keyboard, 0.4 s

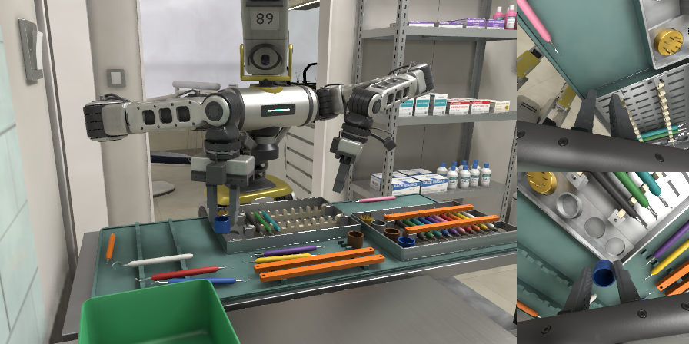R -67 294 741, -1 100 0, 96 1 -27, 31. L 199 297 948, -23 97 -1, -34 -9 -93, 19. Base. Camera 370, 0 27 96, 100 0 0

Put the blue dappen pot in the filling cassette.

R> d25 f22 w10 e7 x31 L> d94 f23 w59 i10 q28 l10
